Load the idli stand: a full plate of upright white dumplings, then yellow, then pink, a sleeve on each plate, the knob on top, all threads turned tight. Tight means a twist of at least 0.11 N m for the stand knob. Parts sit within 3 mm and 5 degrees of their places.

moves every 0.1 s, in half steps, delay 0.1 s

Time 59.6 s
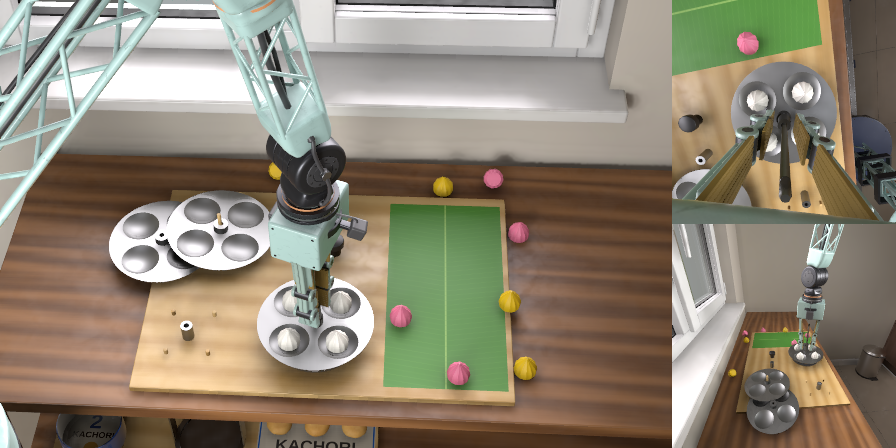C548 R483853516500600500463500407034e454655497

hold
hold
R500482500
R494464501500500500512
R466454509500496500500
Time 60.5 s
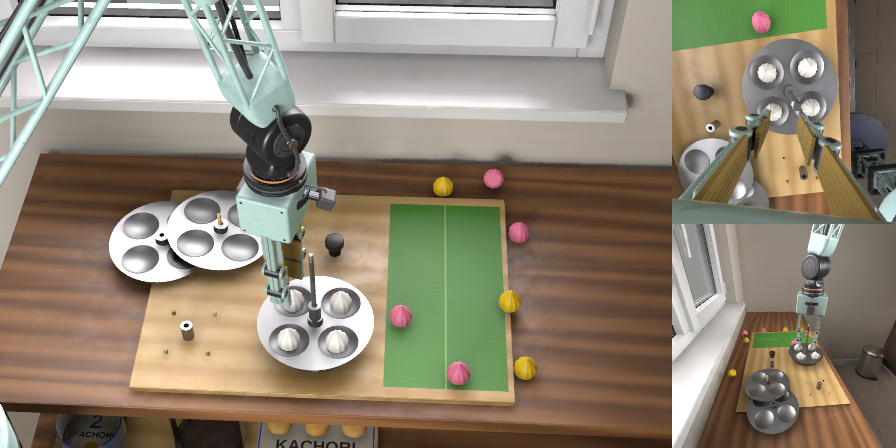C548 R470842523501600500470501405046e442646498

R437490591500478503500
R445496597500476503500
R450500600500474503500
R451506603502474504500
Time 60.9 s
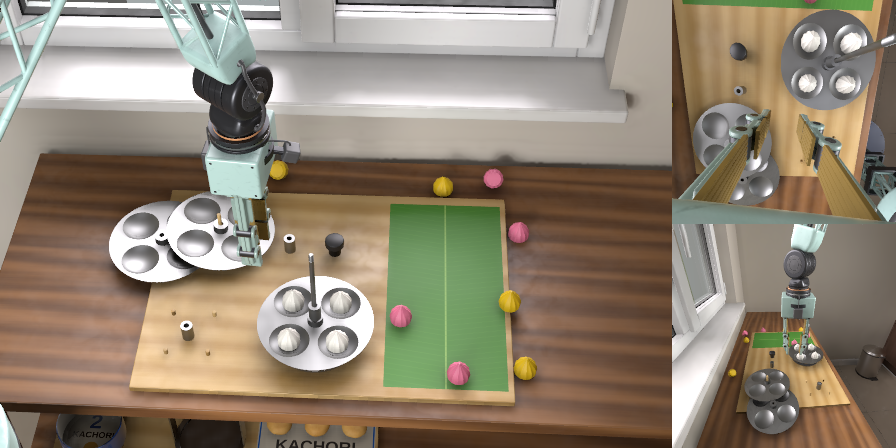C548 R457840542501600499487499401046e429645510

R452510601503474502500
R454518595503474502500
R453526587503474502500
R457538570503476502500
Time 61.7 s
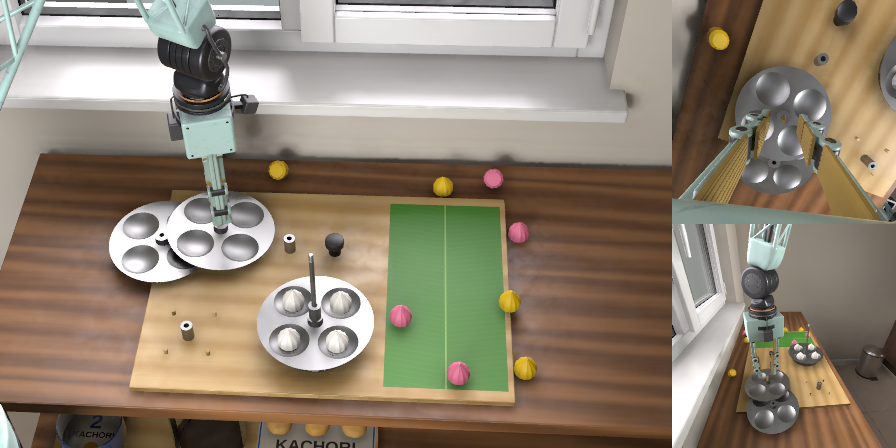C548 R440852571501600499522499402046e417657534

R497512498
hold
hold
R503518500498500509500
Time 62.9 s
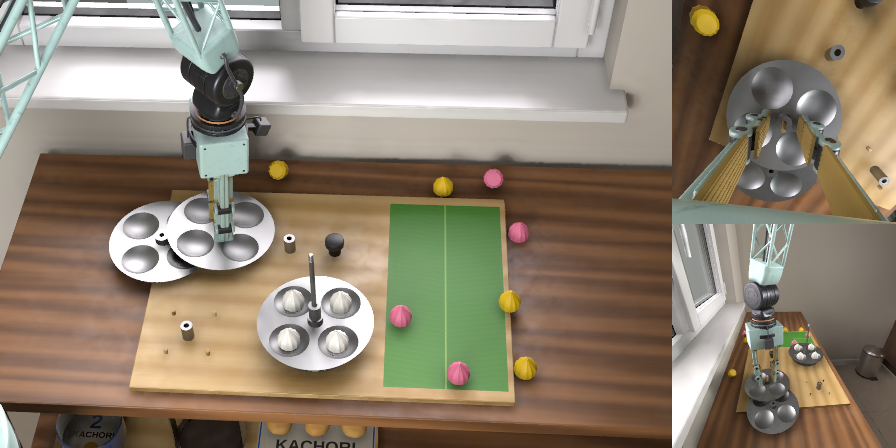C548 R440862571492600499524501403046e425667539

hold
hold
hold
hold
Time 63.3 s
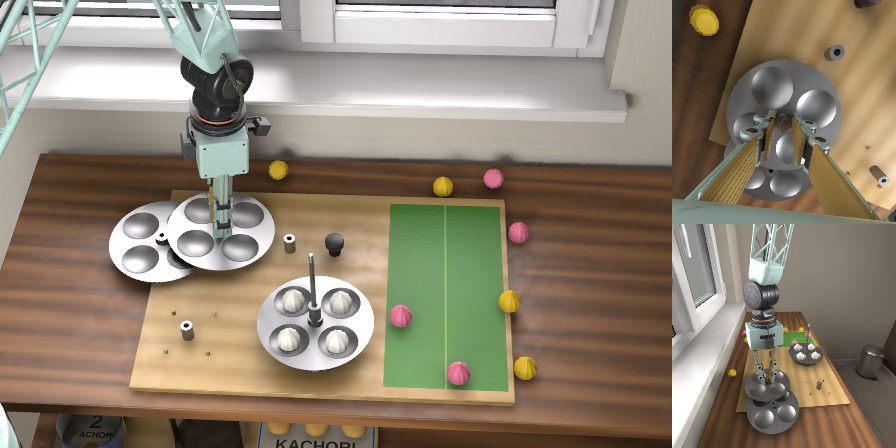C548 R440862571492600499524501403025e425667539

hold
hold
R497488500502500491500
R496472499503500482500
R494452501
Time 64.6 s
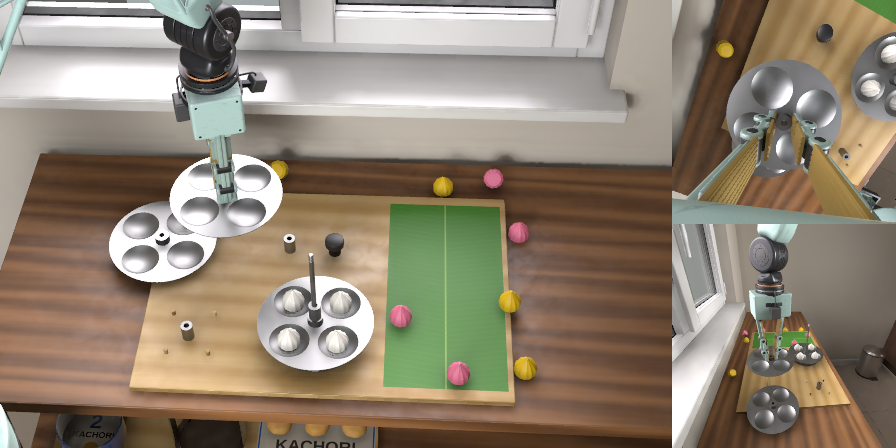C548 R446833565499600501525501403025e415645521

R559426454
R558432456
R554436458
R546446462497502498500
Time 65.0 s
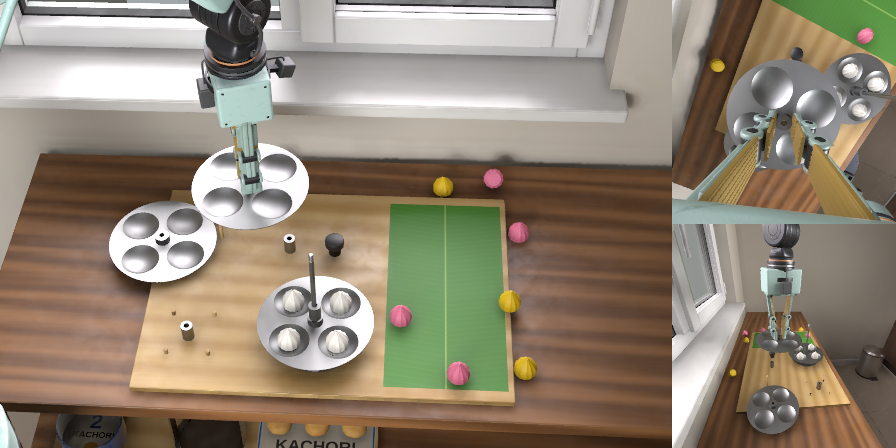C548 R458817556499600501525501403025e417635506

R537458470
R522478487
R508494496
R500502500498500499500
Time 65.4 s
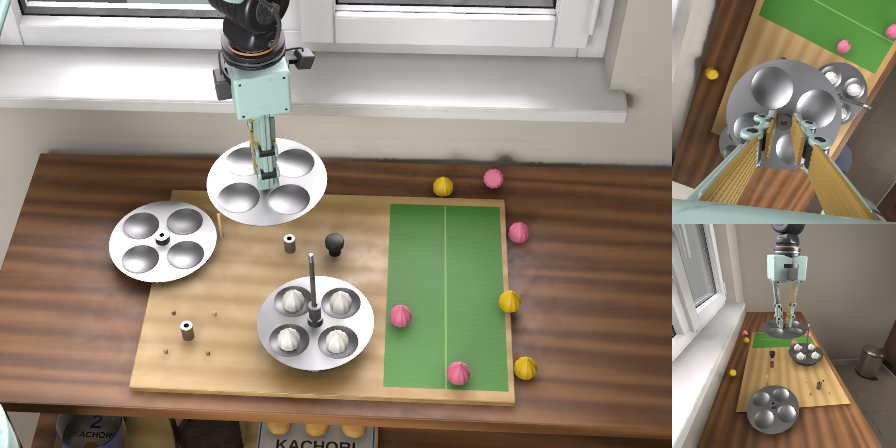C548 R465809550500600501524501403025e417630498

hold
R502498497
R515496474
R528490446
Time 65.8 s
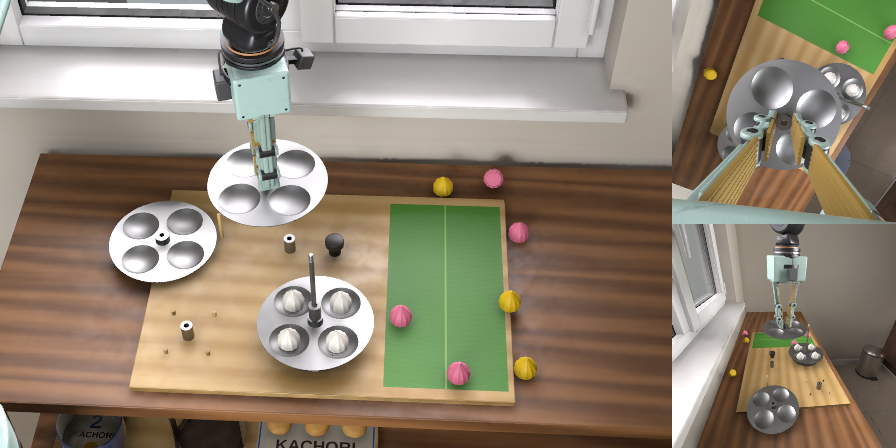C548 R465810550500600500524500403025e417630498

R540486423
R547486413500498500500
R549490407
R548492409
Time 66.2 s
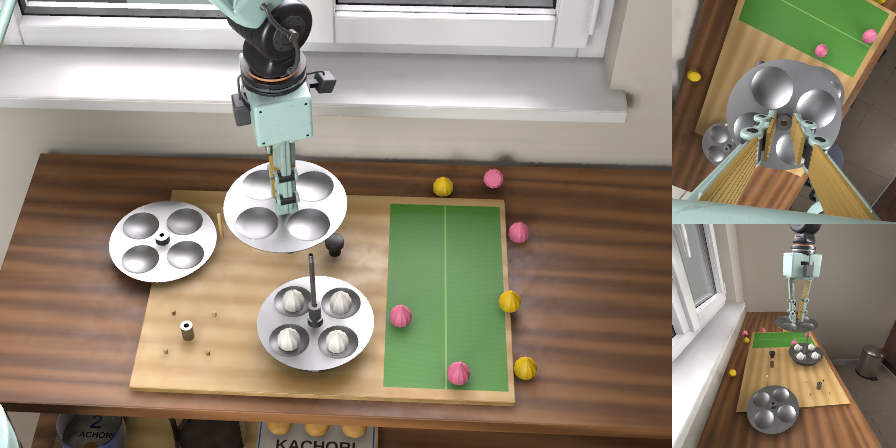C548 R474807533500600502525502403025e421627488

R543498420
R535504434
R520516463496498499500
R507522488
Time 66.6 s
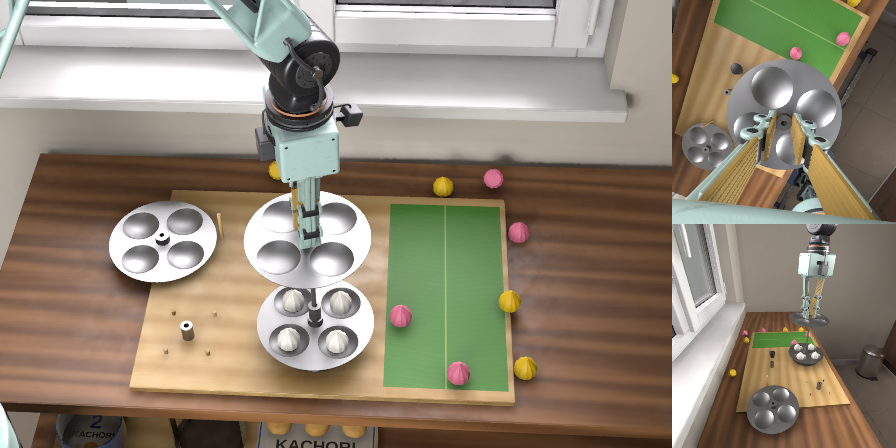C548 R482808517499600502525502403025e426626478

R500516503
hold
hold
R500500500
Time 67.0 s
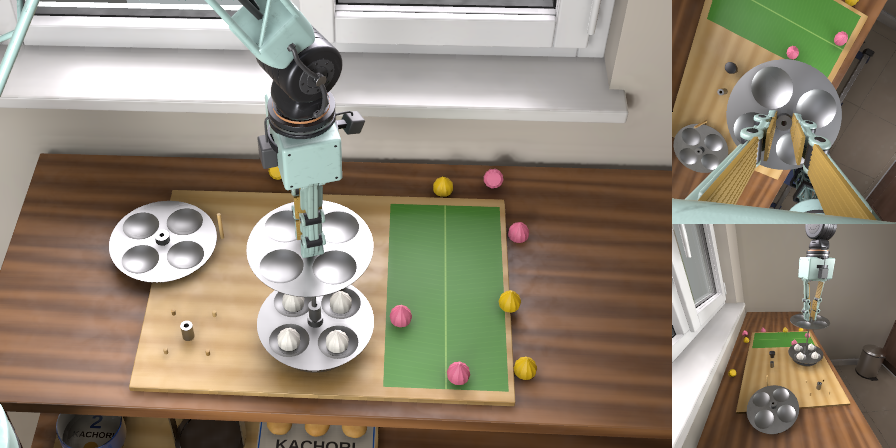C548 R482810516500600500526500403025e428628479

hold
hold
R500504500
R500510500
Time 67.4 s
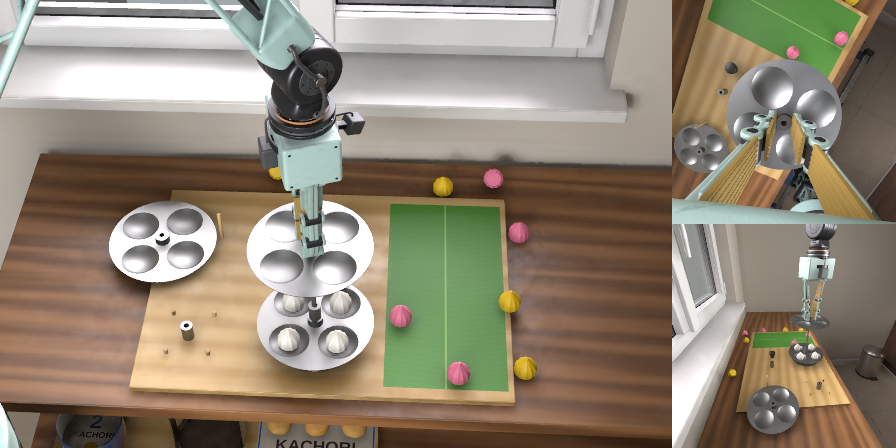C548 R483810516500600500526500403025e428628479

R500518500
R500520500
R500520500
R500518500
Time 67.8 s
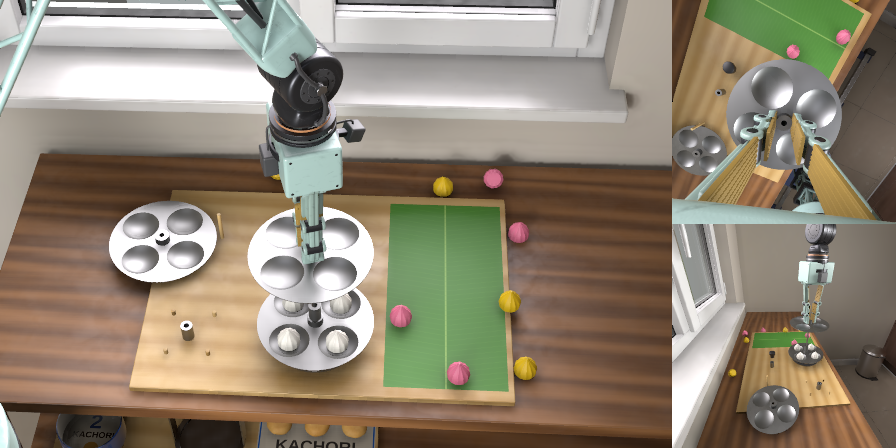C548 R483815516500600500526500403025e430630481

R500512500
hold
hold
hold
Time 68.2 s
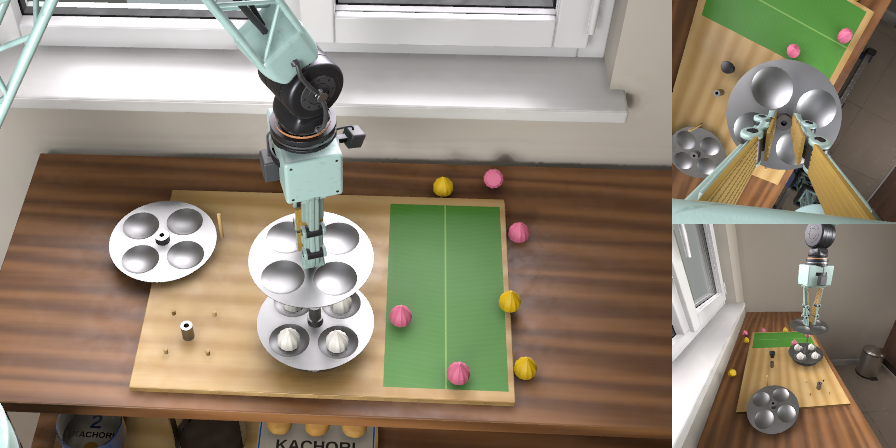C548 R483817516500600500526500403025e432631482

R500516500
R500534500
R500556500
R498568499
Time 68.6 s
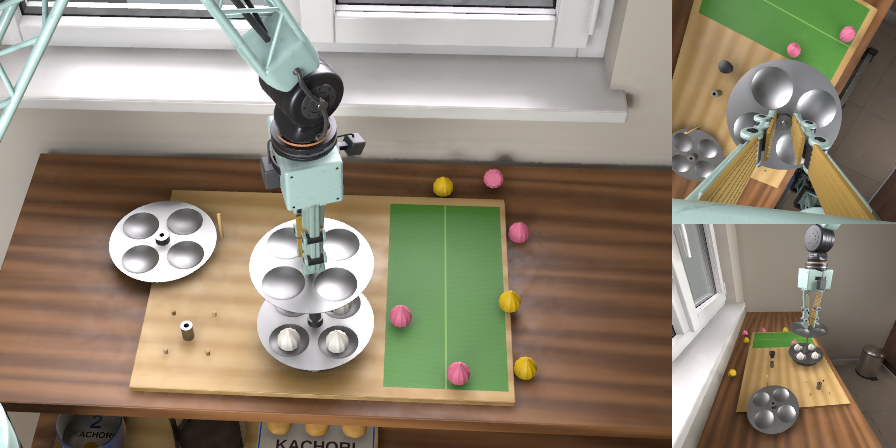C548 R483822517499600500526500403025e435633484

R500576500
R500574500
R500562500
R500546500
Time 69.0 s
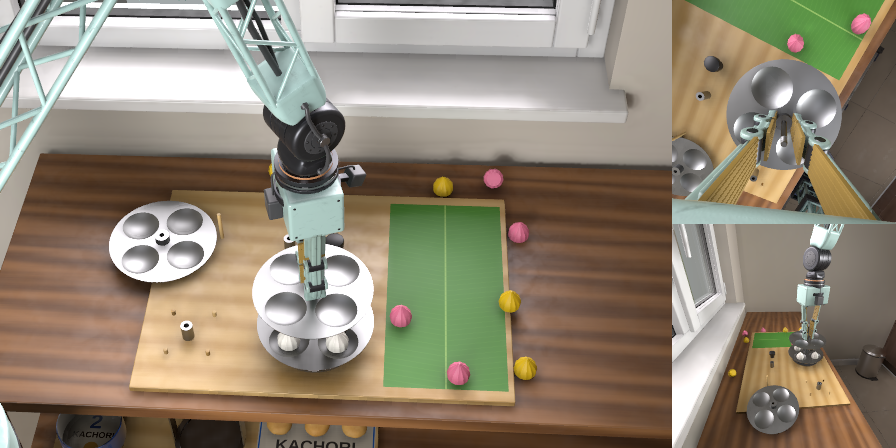C548 R483838516499600500526500403025e445643490

R500528500
R500514500501500498521
R500506500
hold
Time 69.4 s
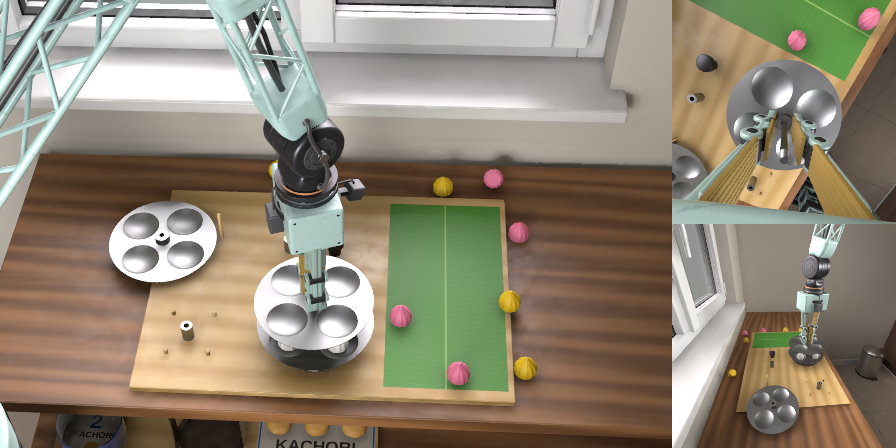C548 R483844516500600501526500403030e449648493

hold
hold
hold
hold
R498480499
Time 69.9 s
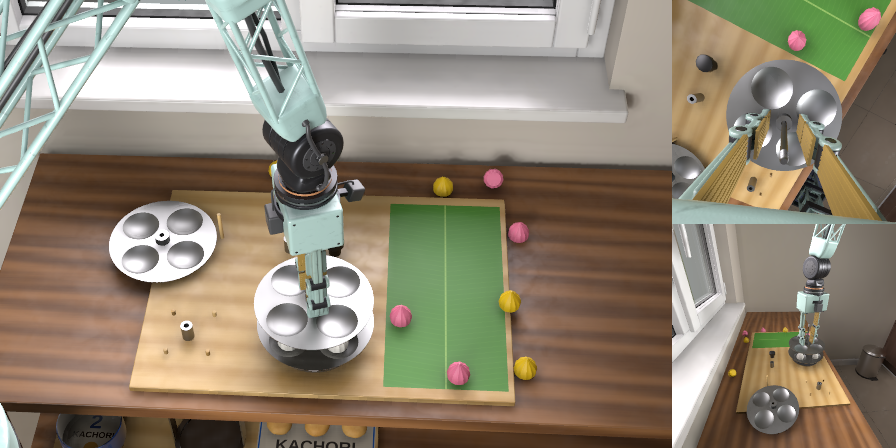C548 R483844516500600501526501403046e449648493

R504464501500500500508
R530464507
R559476514499502502500
R586488519
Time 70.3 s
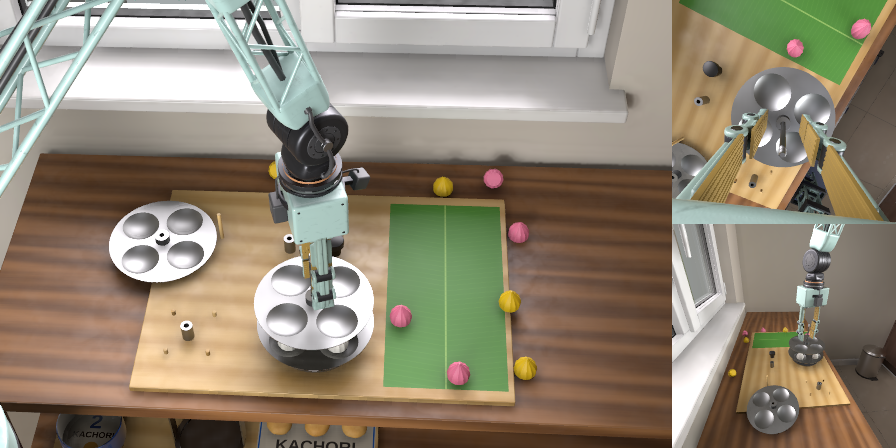C548 R487838517500600501526501403054e446645491

R599496521500502500500
R606504522501504498500
R609510521
R610514520500502497500
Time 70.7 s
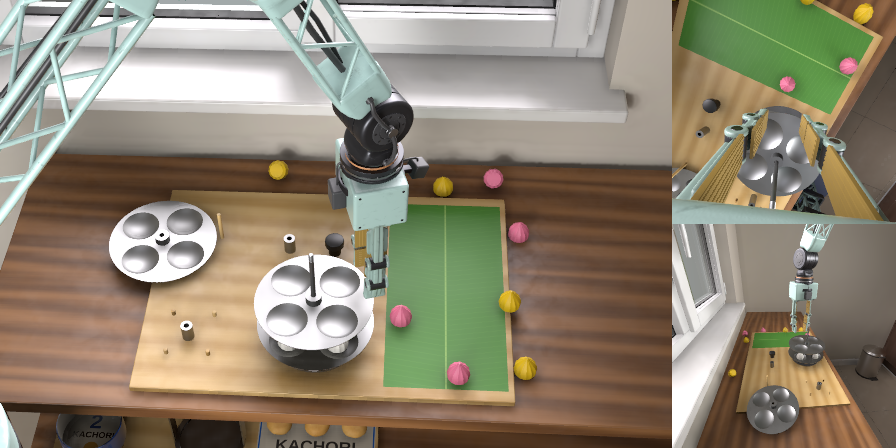C548 R508837522499600500523500403054e454651490

R610520520501502496500
R609522521501504496500
R607524517
R607530520502502494500
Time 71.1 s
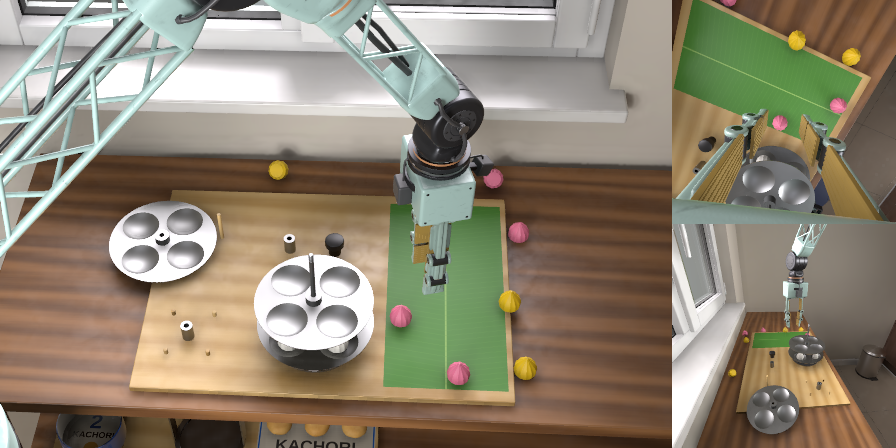C548 R531841526498600499522500402054e466663491

R606534519502502494500
R601540518502504494500
R595546516
R579550514502502494500
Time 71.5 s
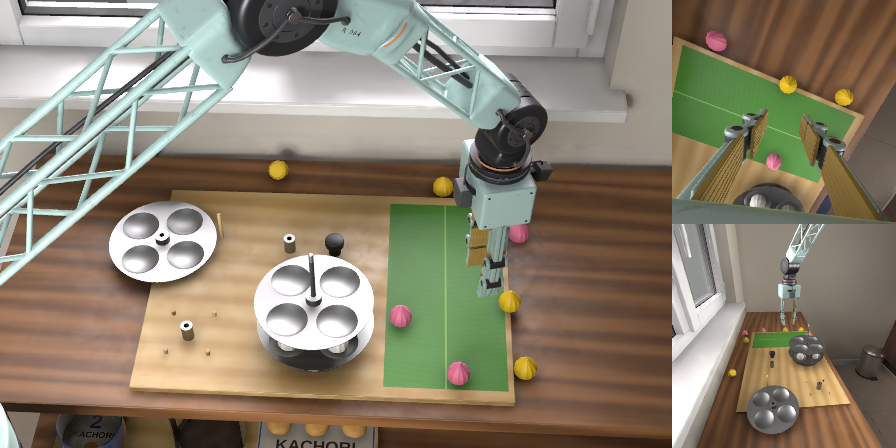C548 R553848530498600499520500402054e478679492

R560548513
R534532508
hold
R500500500
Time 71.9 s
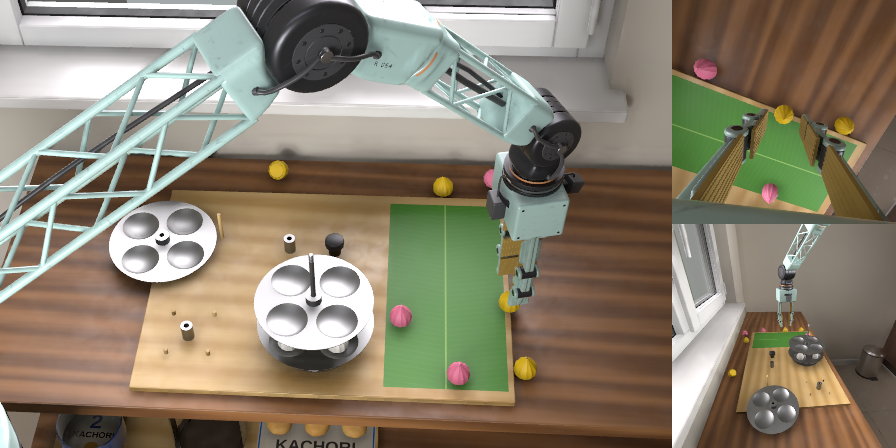C548 R565856532498600499519500402054e486694493

hold
R500506500
R500524500
R499544502500500500486
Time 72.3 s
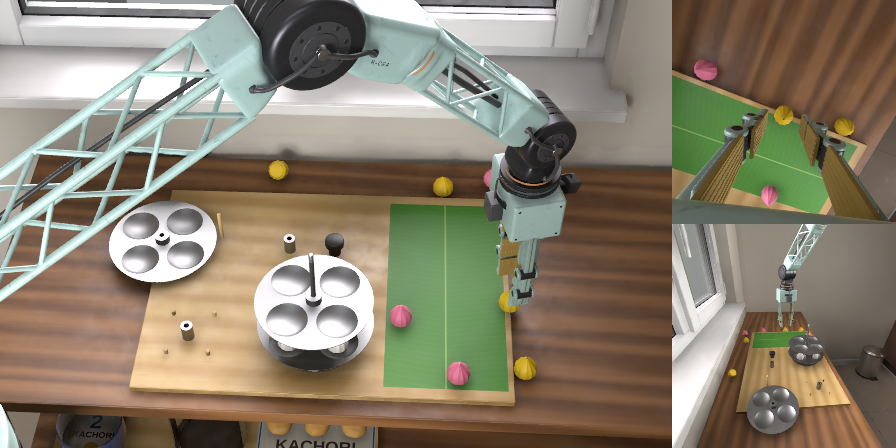C548 R564857532500600500519500402054e485693493

R499552502
R500542500
R500524500
R500508500
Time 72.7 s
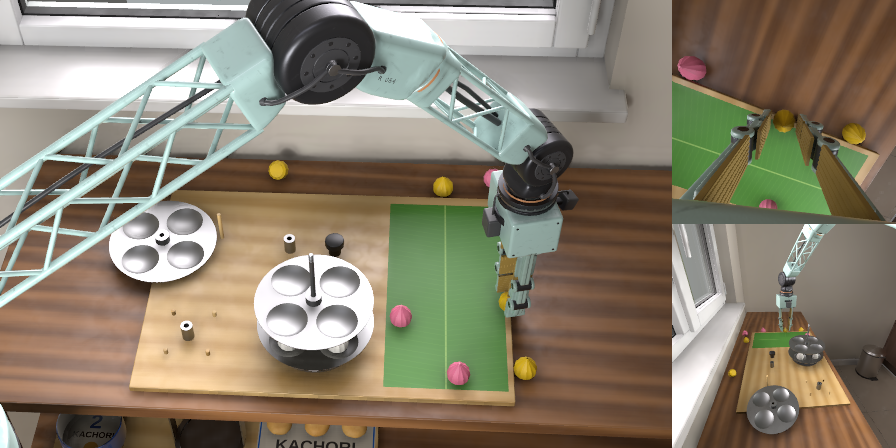C548 R564866532500600500519500402040e488699495

hold
hold
hold
hold
R500500500500500500497
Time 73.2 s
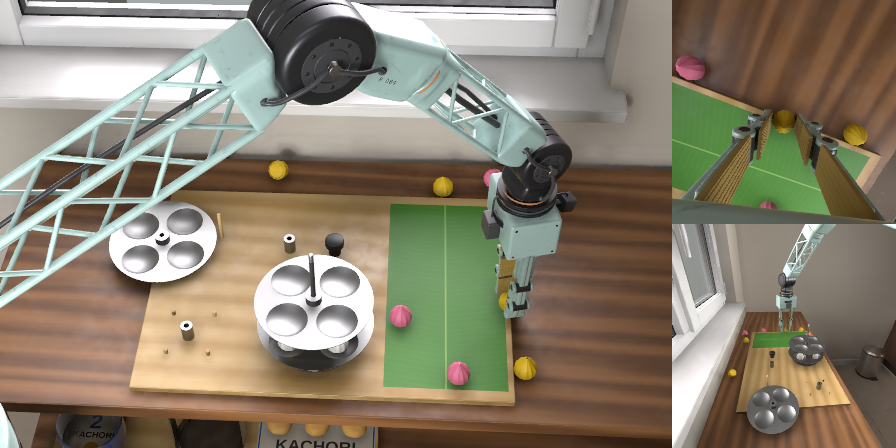C548 R564867532500600500519500402040e488700495

R500500500
hold
hold
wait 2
R500482500
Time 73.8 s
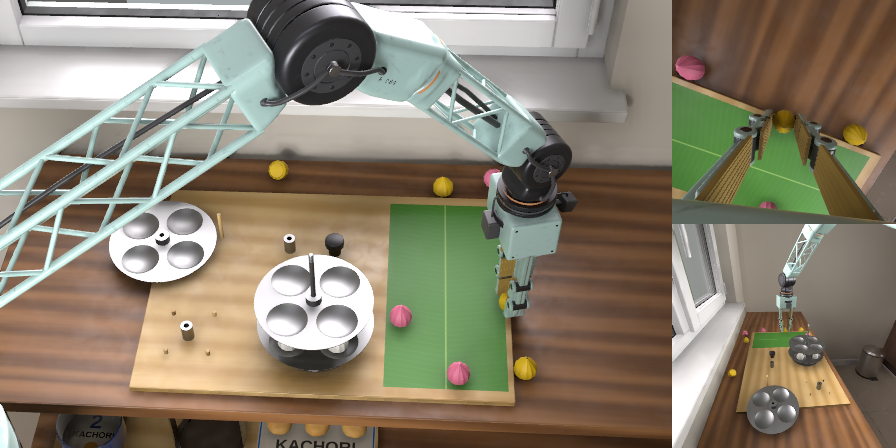C548 R564867532500600500519500402037e488700495

R498464499
R483446490
R463444480
R444440471500502500500
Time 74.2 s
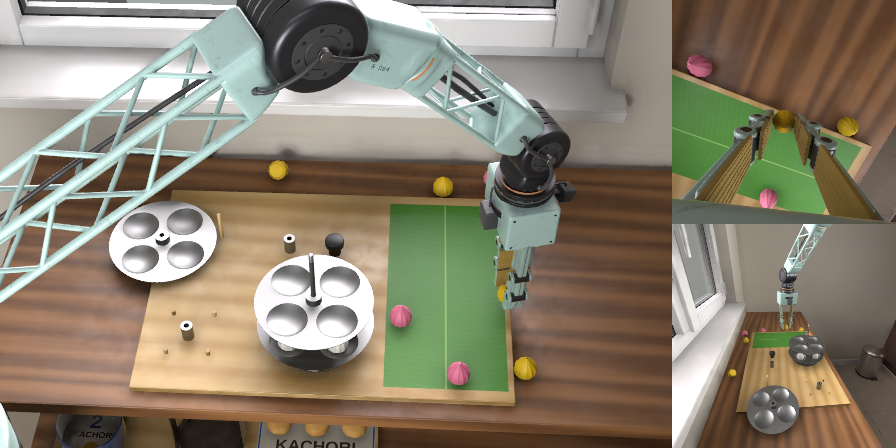C548 R562859531500600500519500402037e486694493

R433442463
R421450456
R411456451
R407466451
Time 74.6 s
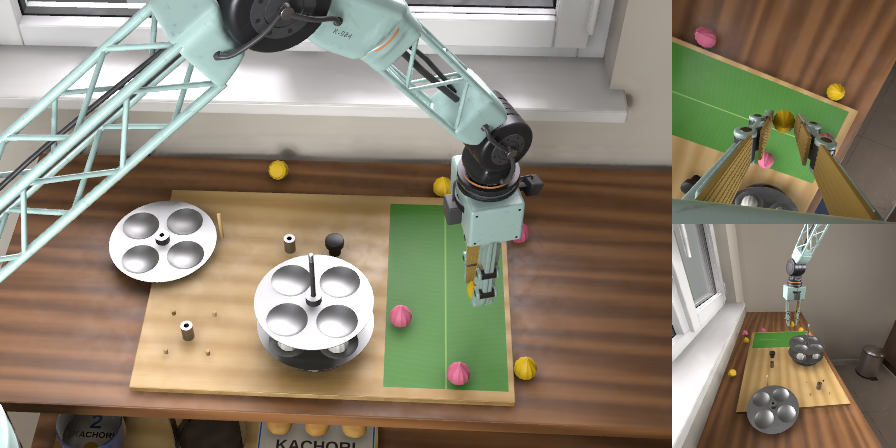C548 R547847522502600501518501402037e477675488

R405472449
R403478450
R400480450498502506500
R401486451
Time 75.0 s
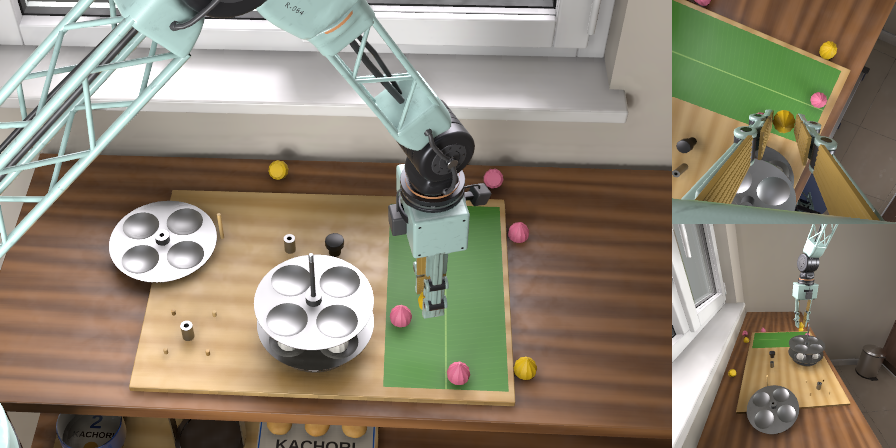C548 R526841512503600501518501402037e466659483

R400490453
R398492456496502505500
R396492459
R396496465
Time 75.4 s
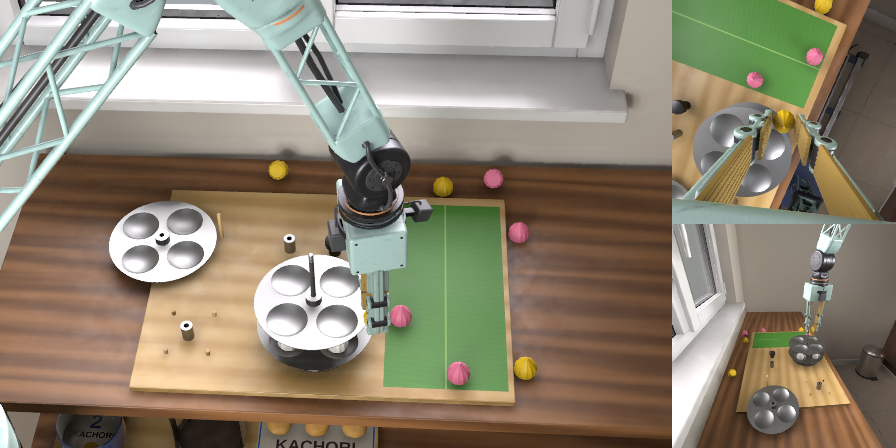C548 R504838502502600501517501401037e457648479

R396498469498502506500
R400500483
R410502497
R428504516496502505500
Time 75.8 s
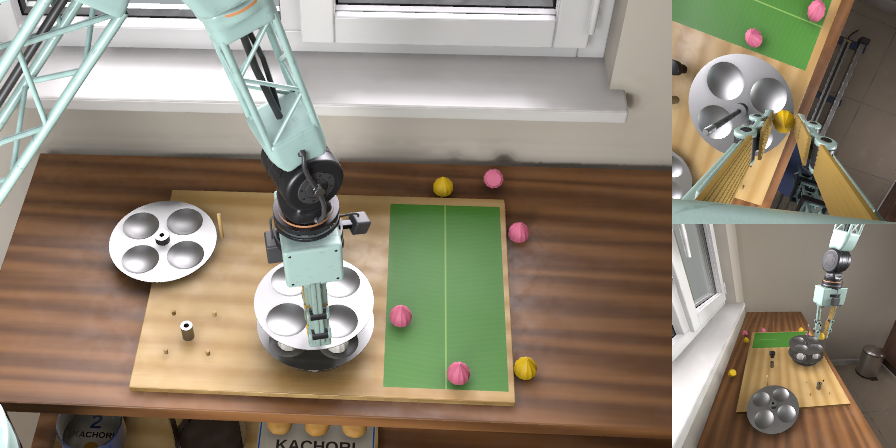C548 R483838497502600501516501401037e449641478

R448506533498504503500
R470510547
R486510549499502504500
R496506532
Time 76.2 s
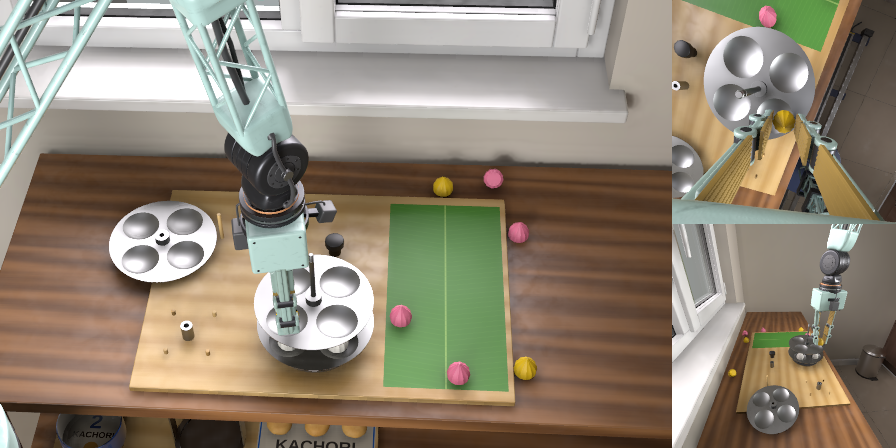C548 R473839504502600500514499401037e444641486

hold
hold
hold
R502512501
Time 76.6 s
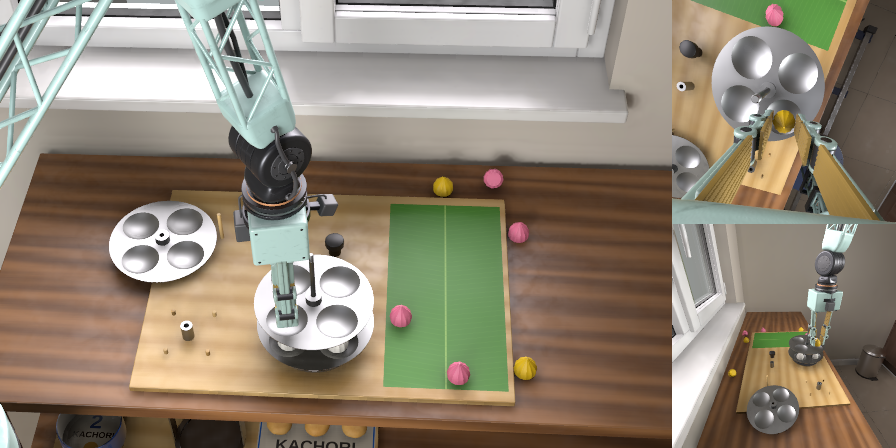C548 R472839507500600500513500401037e444642489

R502524501
R500526503
R497516500500500500517
hold
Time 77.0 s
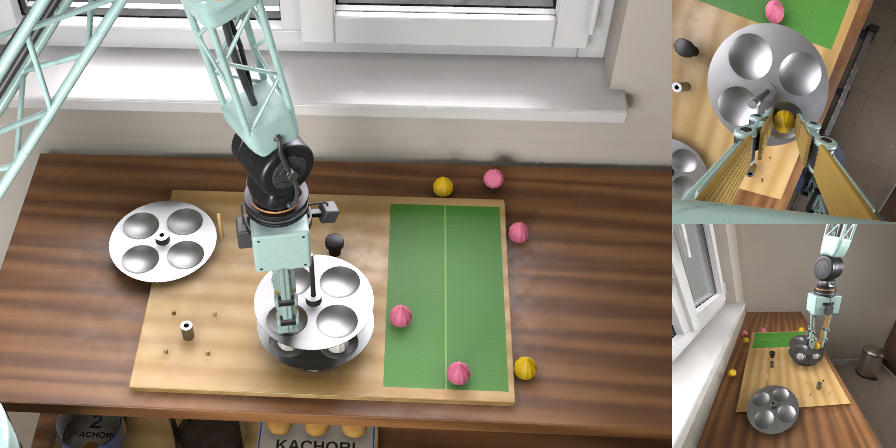C548 R472844507500600500513500401037e447645490

hold
hold
hold
hold
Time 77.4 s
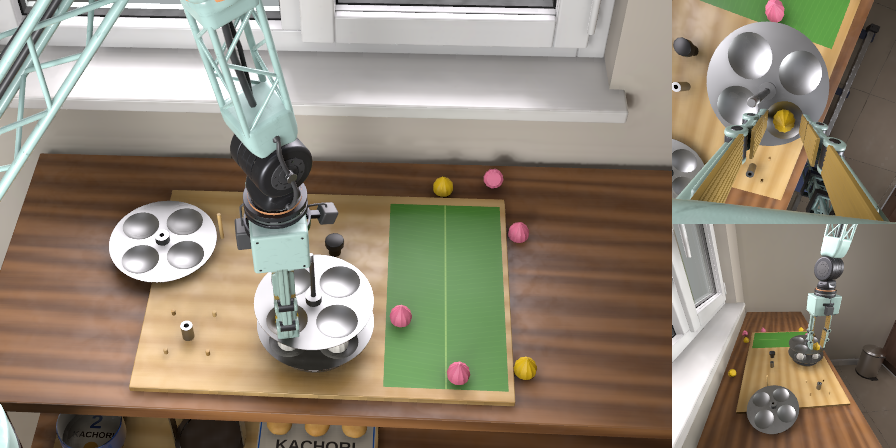C548 R472844507500600500513500401054e447645491

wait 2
R500482500
R501460498
R499446492
R499446482
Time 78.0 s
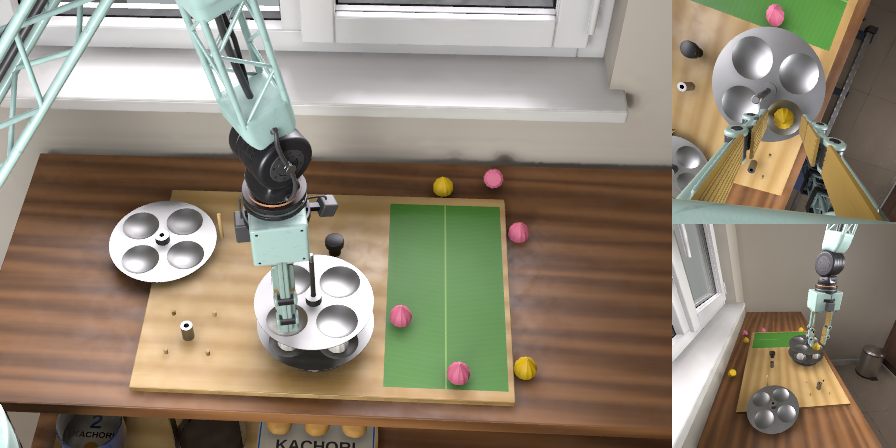C548 R472838507500600500513500401054e444642489

R510456460
R527470440
R553490439
R574500451499502502500
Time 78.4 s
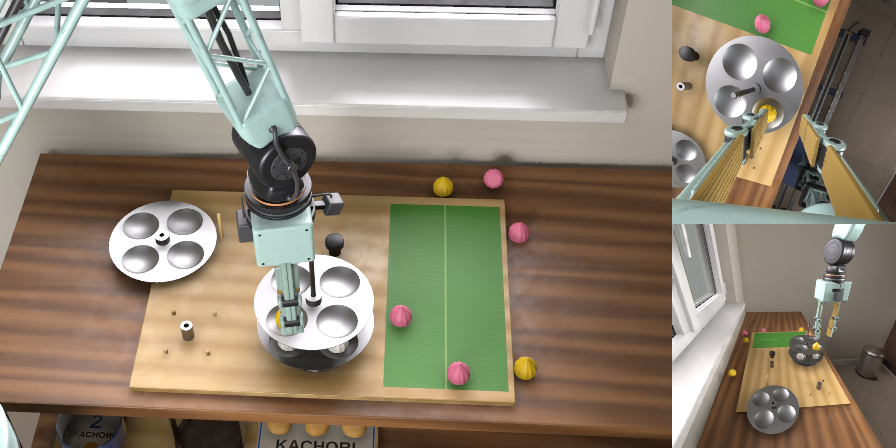C548 R476830497500600501513501401054e440635479

R595510466499504502500
R607516480498506499500
R609520494497508498500
R610520503498508496500
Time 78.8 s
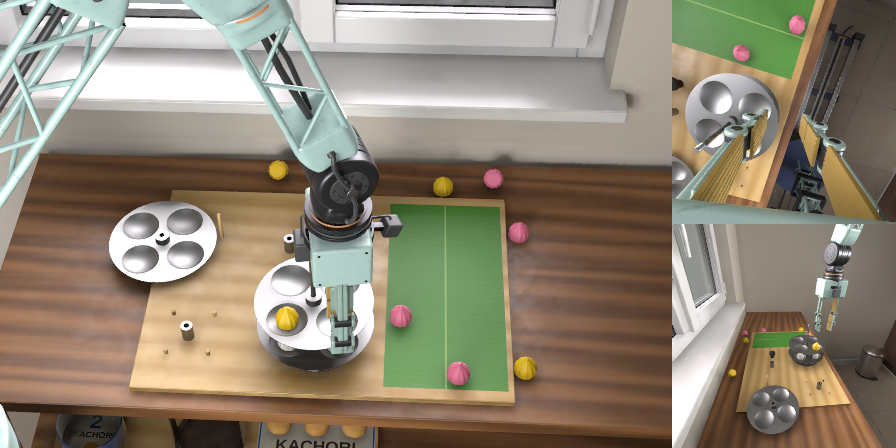C548 R497832491499600501510501401054e450639471

R610522507498508496500
R610526510498508496500
R609528514501508496500
R610528517501508496500
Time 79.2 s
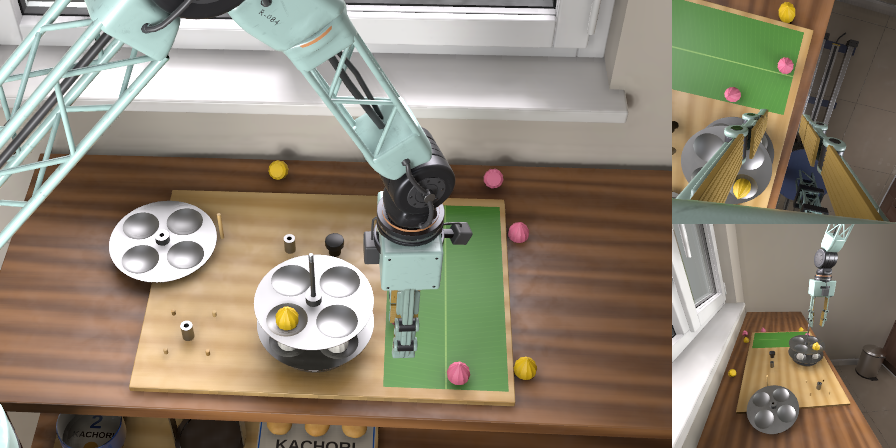C548 R520837493498600500504500400054e463650471

R608528516499508494500
R607532517499508494500
R607538517502508494500
R606542519502506494500
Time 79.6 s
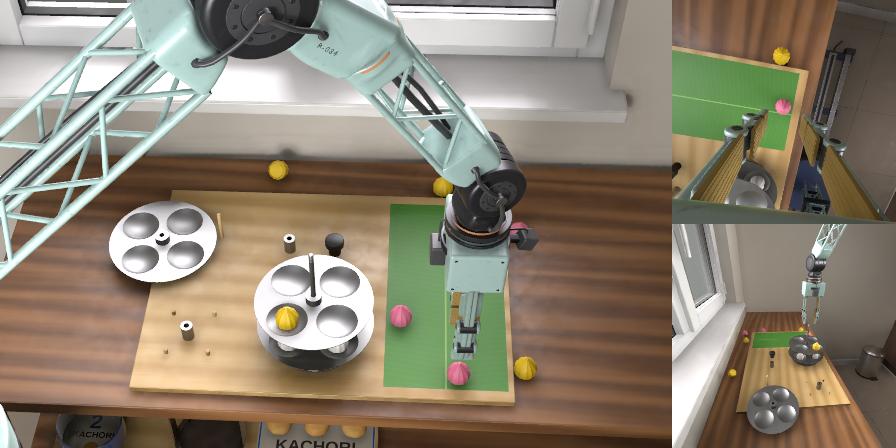C548 R543843496498600500498500400054e475664472

R598548519502506494500
R592554517500506493500
R578558513500506493500
R556556512
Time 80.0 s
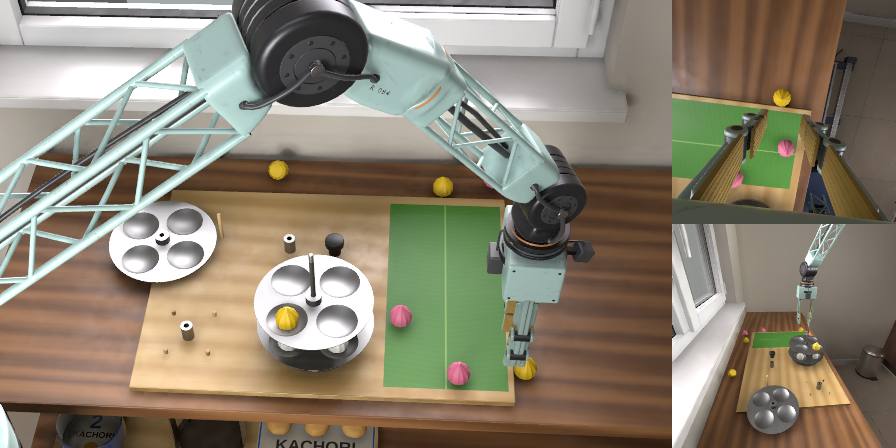C548 R564853499498600500494500400054e487681473

R530534507
hold
hold
R499500502
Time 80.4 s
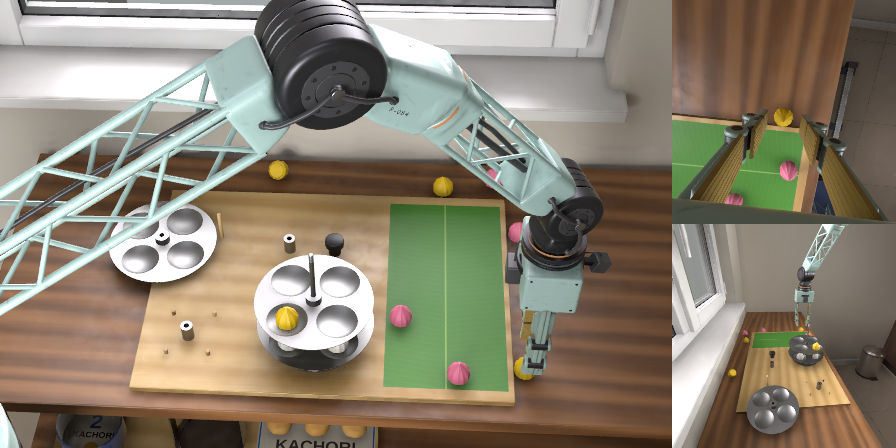C548 R569859500499600500493500400054e492690474

hold
hold
R500524500
R500548500500500500486
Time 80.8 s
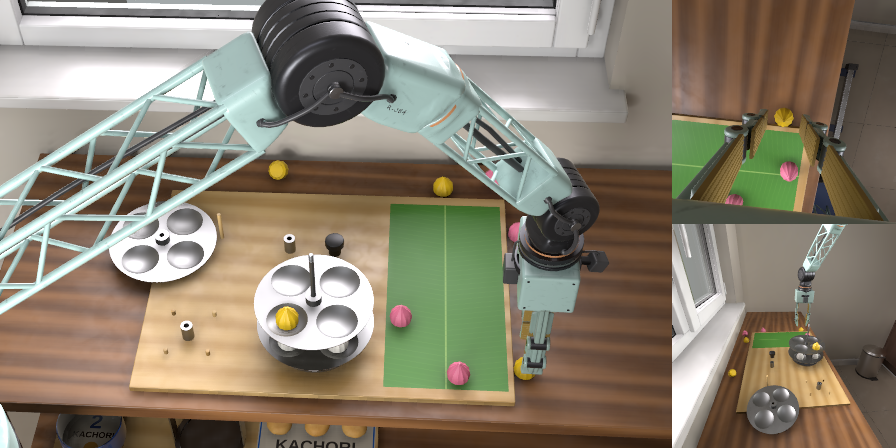C548 R569859500501600500493500400054e491689474

R500556500
R500542500
R500522500
hold
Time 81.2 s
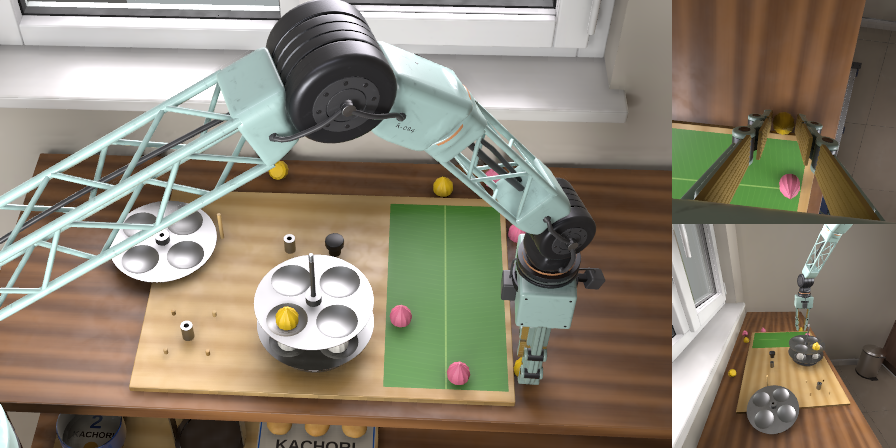C548 R569869500500600500493500400040e494696475

hold
R500500500
hold
hold
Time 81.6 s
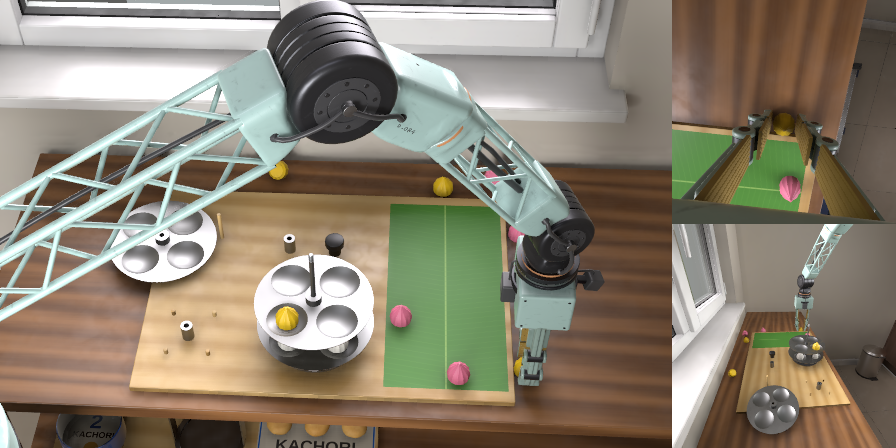C548 R569870500500600500493500400040e494696476

hold
R500500500500500500497
hold
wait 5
R500482500
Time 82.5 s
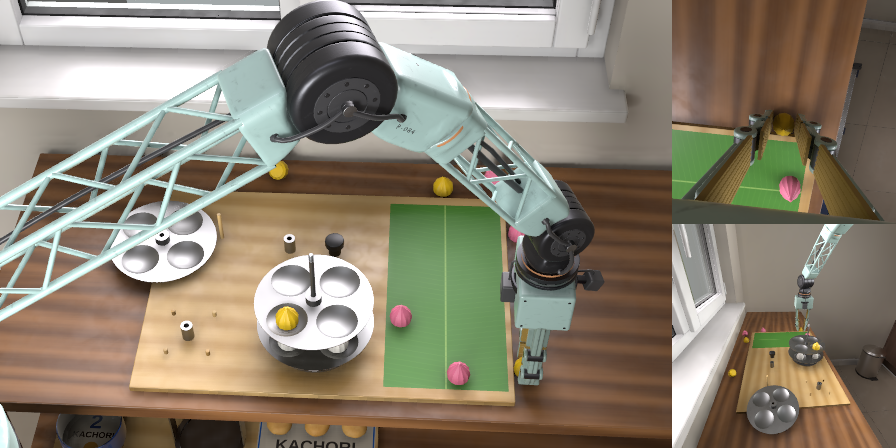C548 R569870500500600500493500400037e494697476

R496464499
R480446500
R460440503
R441436506
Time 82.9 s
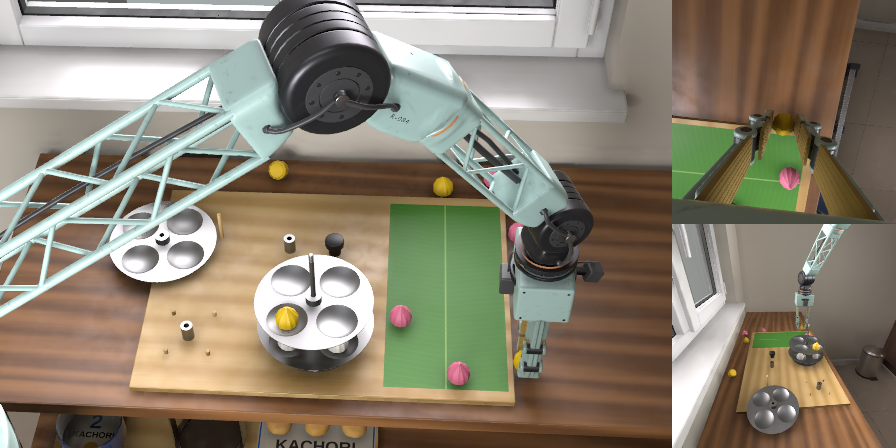C548 R567863500501600500493500400037e492691475

R426436505
R415442507
R407448508499500504500
R401456509
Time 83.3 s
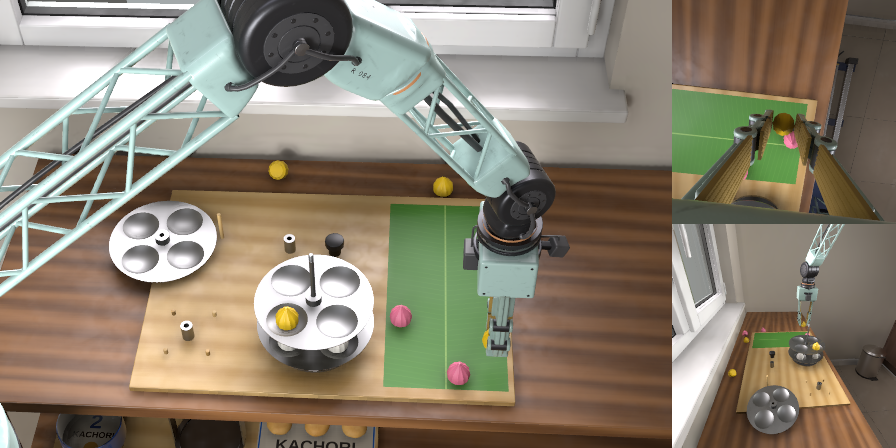C548 R552850501502600501493501400037e481673475

R397462508
R393470510
R391476509
R391484509
